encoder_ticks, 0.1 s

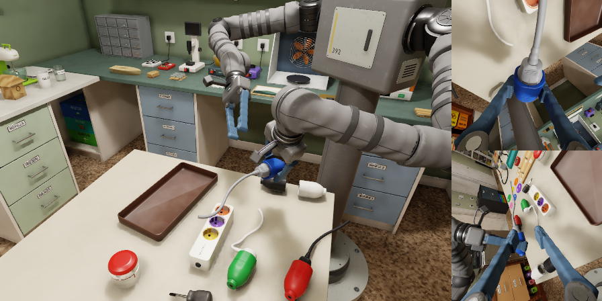R joints 76 45 -93 117 57 -32 100, 544 8 966, 44 73 -52, 18 -64 -75, 34. L joints 54 36 -52 93 -132 118 8, 507 134 897, -21 -40 -89, 4 -92 40, 42. Camera 956 603 1345, -45 -72 -53, -85 53 1
2910,2564,988,3381,2694,1685,3189,34,2668,2459,1453,3103,543,3391,2137,42

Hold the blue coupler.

2909,2544,992,3365,2692,1680,3195,34,2694,2414,1429,3058,580,3371,1940,32
